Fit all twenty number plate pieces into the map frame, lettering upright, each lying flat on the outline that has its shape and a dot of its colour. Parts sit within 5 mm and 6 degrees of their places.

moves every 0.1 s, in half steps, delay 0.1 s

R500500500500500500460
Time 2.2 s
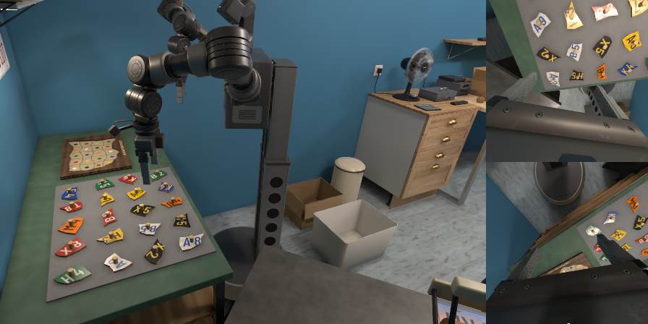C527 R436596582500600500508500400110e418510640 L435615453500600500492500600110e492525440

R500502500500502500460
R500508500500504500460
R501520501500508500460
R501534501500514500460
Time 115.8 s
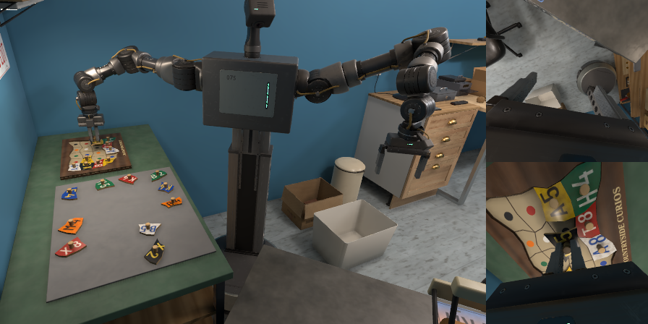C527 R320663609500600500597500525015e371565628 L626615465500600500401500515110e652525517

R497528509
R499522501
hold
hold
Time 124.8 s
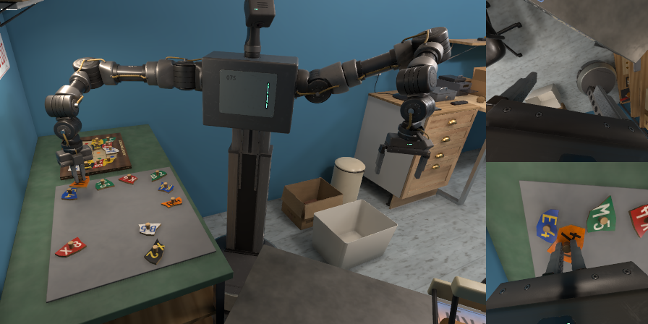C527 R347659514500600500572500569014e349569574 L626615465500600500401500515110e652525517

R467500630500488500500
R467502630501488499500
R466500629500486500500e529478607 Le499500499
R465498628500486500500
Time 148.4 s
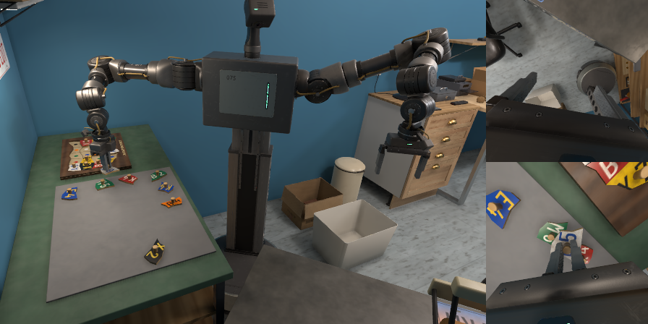C527 R362659536501600499516501599015e352571590 L626615466500600500401500515110e652525517

R409498607501526501500
R409498604499526501500
R411498606499526501500
R411500608501524501500e530492555
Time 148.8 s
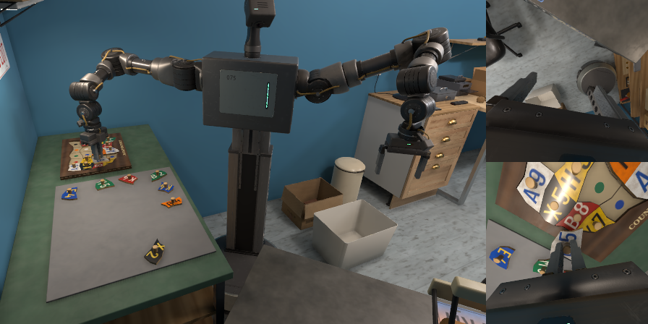C527 R344659558500600499534500594015e359565609 L626615465500600500401500515110e652525517

R412500607501524501500e526496545
R411500606501526501500
R413500603500526500500
R416500600500524500500
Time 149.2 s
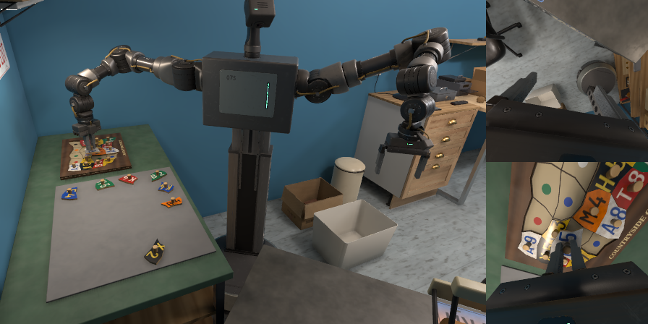C527 R326659580500600500550500587015e365563619 L626615465500600500401500515110e652525517

R423502593501520501500
R432506579501518501500
R446514561501516501500
R458522546501512501500
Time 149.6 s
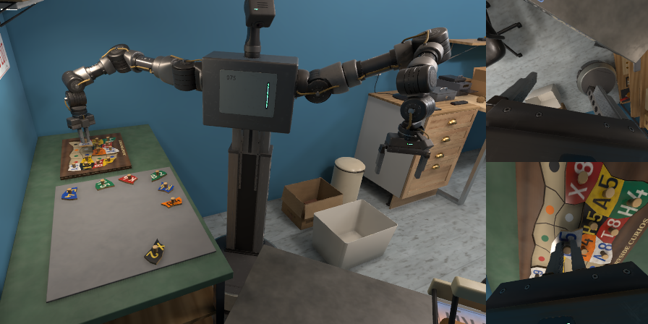C527 R312660599501600499562500579015e364563618 L626615466500600500401500515110e652525517

R476530527501506501500e489528486
R486534514e494530486
R494530506e494524492
R499522501500502500500e494510492
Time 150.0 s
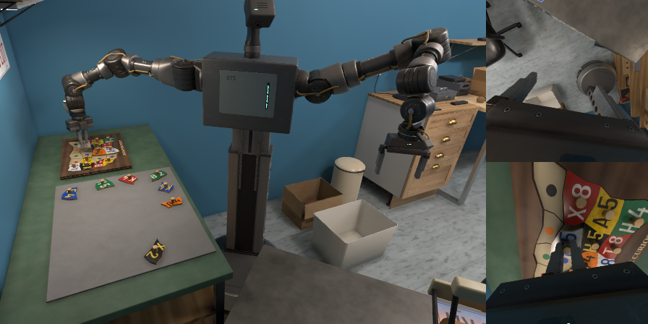C527 R307666604500600500565500576015e361567614 L626615465500600500401500515110e652525517

R500512500e499504496
hold
hold
hold
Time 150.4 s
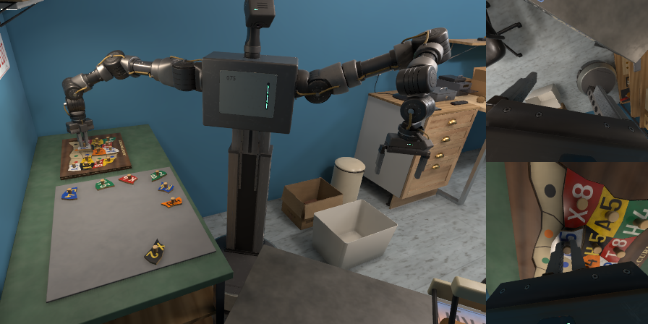C527 R307668604500600500565500576015e361569613 L626615465500600500401500515110e652525517

hold
R500502500500498500500
R501504501
R500508500
R501510501
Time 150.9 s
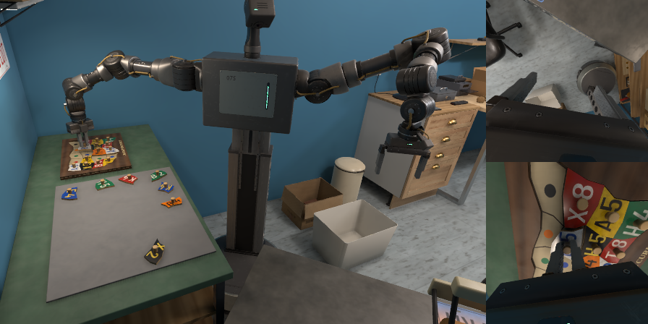C527 R307669604500600500565500576015e361569613 L626615465500600500401500515110e652525517

R503512506
R507510513
R506506511
hold
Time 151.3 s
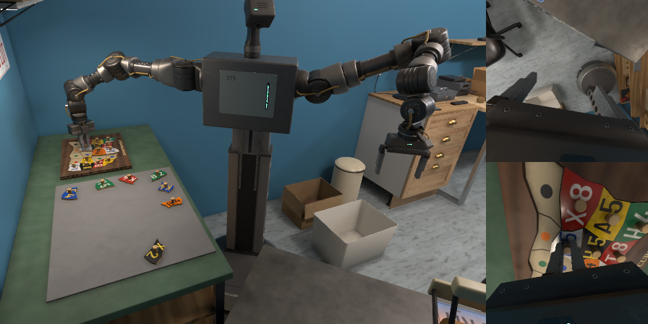C527 R308671606500600500565500576015e361570613 L626615465500600500401500515110e652525517

hold
hold
R500502500500500500515
hold
hold
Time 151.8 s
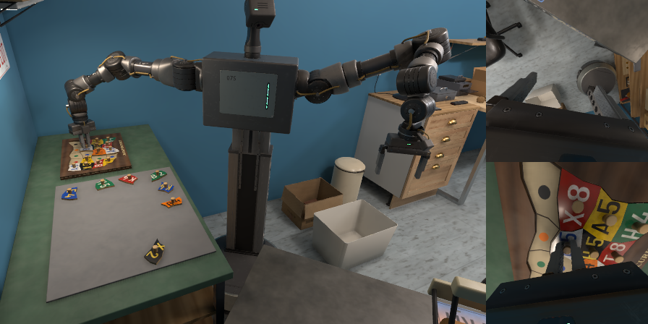C527 R308671606500600500565500576024e361570614 L626615465500600500401500515110e652525517

hold
R500498500
hold
hold
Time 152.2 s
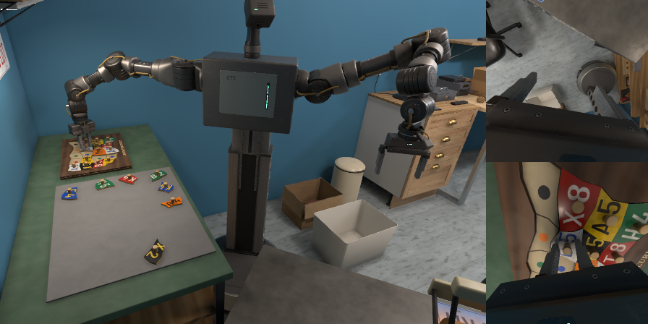C527 R308671606500600500565500576030e361570614 L626615465500600500401500515110e652525517

hold
R500492500
R500482500
R503470497
R510466490500498500500
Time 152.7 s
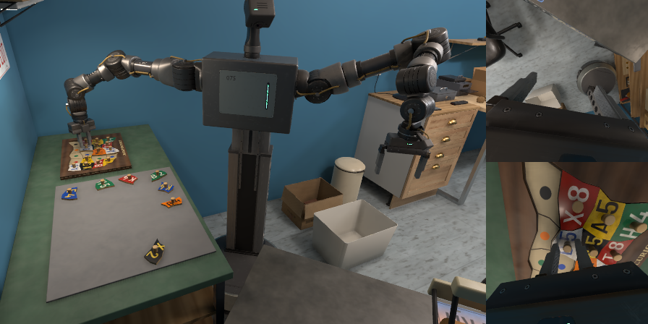C527 R308669606500600500565500576030e362569614 L626615465500600500401500515110e652525517

R520470477500492500500
R528478463500488500500
R543486444500484500500
R557492424500478500500
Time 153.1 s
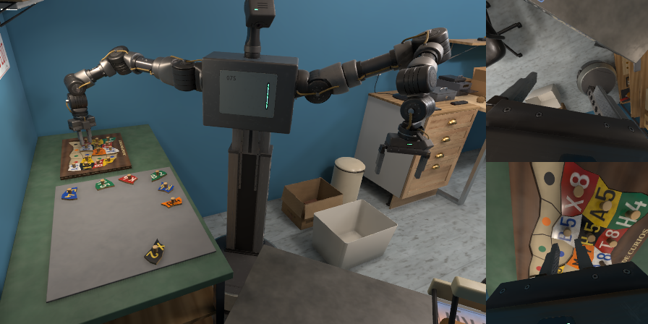C527 R312663601500600500560500580030e363565617 L626615465500600500401500515110e652525517

R571498410500474500500e507500510
R580500399500470500500e500506497
R581500392499470499500e491508486
R585500387499468499500e484508473
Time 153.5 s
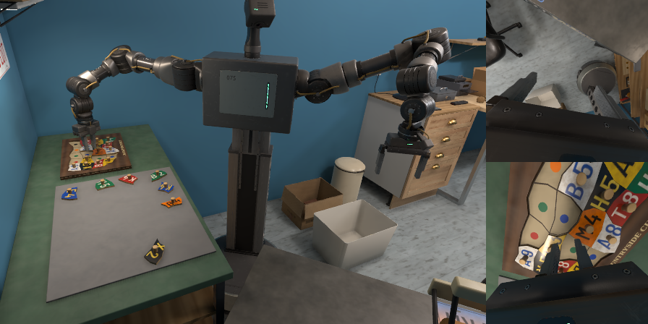C527 R329663579499600500542500591030e364564619 L626615466500600500401500515110e652525517

R585500387499468499500e477510461
R588500387500466497500
R585500387499468499500
R586502389500468500500
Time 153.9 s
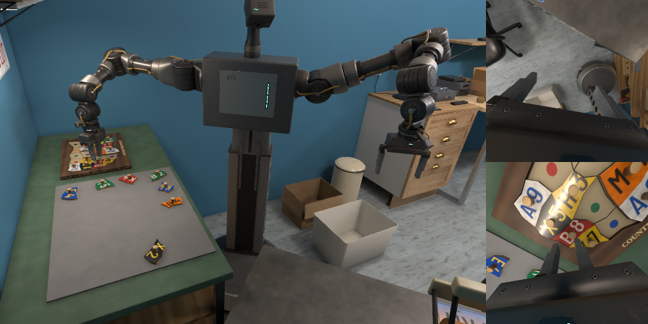C527 R343662559500600500523500597030e360565612 L626615465500600500401500515110e652525517

R585500390500468500500
R586500389500468497500
R585500390500468497500
R585500390500468500500
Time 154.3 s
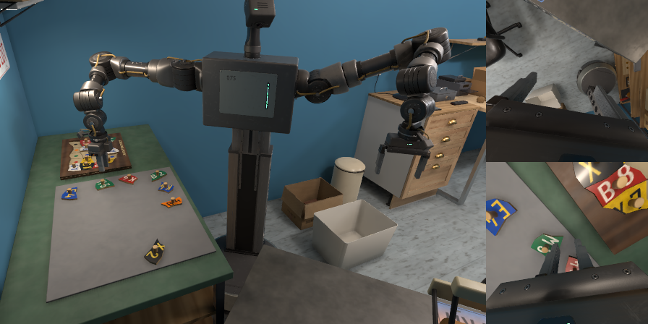C527 R361663536500600500501500600030e353567593 L626615465500600500401500515110e652525517

R585500390500468500500
R586500389500468500500
R585500390500468500500e507514353
R586500386499468499500e520504348
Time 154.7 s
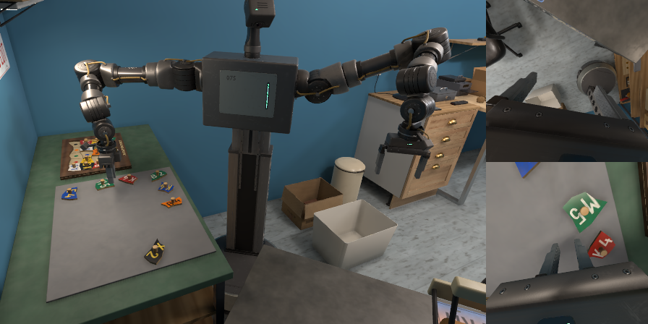C527 R377663514499600500478500598030e349571566 L626615465500600500401500515110e652525517

R585498387500468500500
R586500389500466500500e544494352
R588500390500466500500e555488358
R585498390500468500500e566478364
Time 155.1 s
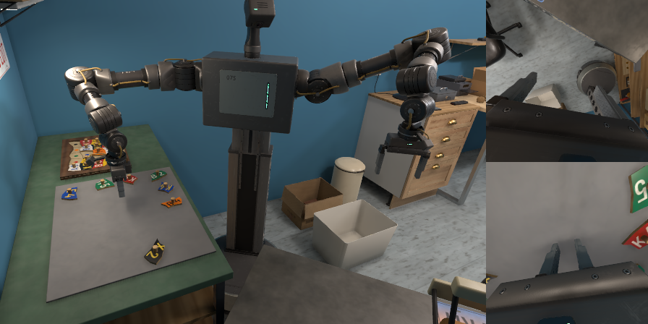C527 R395663491500600500456500590030e355572535 L626615465500600500401500515110e652525517

R585498390500468500500e575482375
R584498389499468499500e579490387
R585500390499468499500
R586500389499468499500
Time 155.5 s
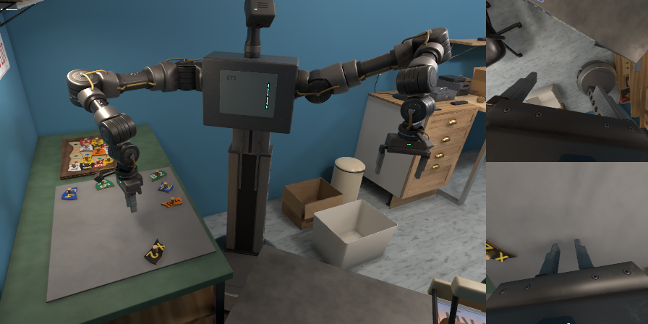C527 R412662468500600500437500578030e369569509 L626615465500600500401500515110e652525517

R582502393500468500500
R581502394500470500500
R575504403499472501500
R566506416497476500500
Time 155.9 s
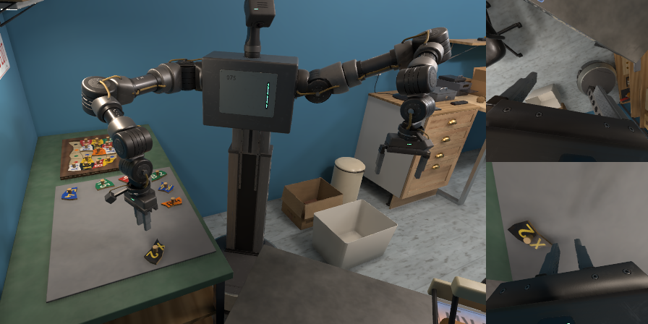C527 R430663444500600501420499560030e395570486 L626615465500600500401500515110e652525517

R550510434497480500500
R536510452499486499500
R521510470500492500500
R513506481
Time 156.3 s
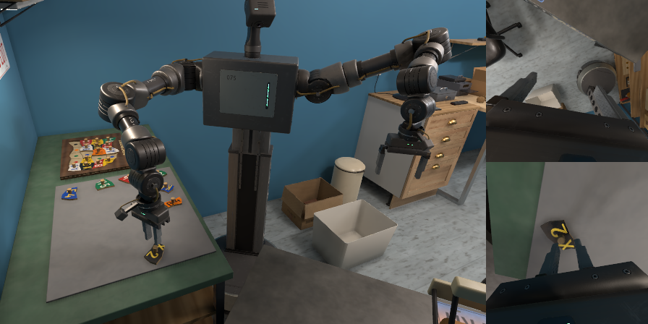C527 R438665434500600500414500552030e406571481 L626615465500600500401500515110e652525517

R504504493499498501500
hold
hold
hold
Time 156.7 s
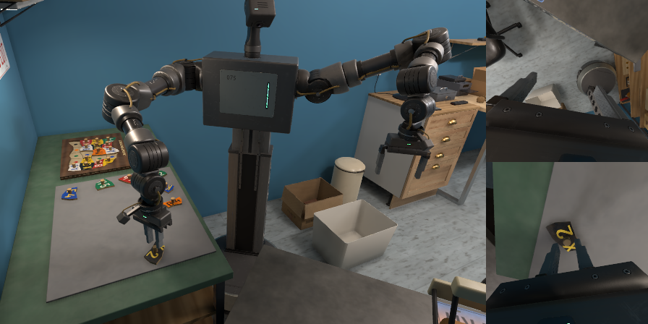C527 R439666432500600500414500551030e409572479 L626615465500600500401500515110e652525517

hold
hold
R500512500
R500526500
R500534500
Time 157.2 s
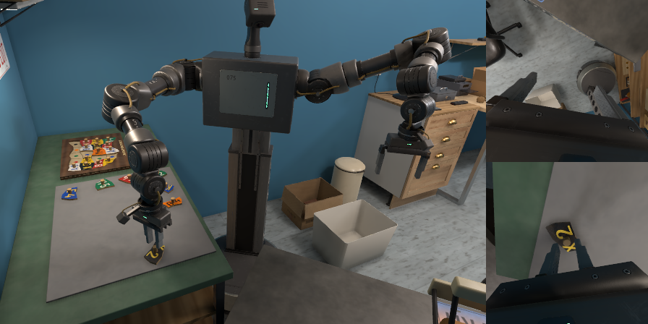C527 R439666432500600500414500551030e409572479 L626615465500600500401500515110e652525517

R500532497500500500480
R500520497
R500510500
hold
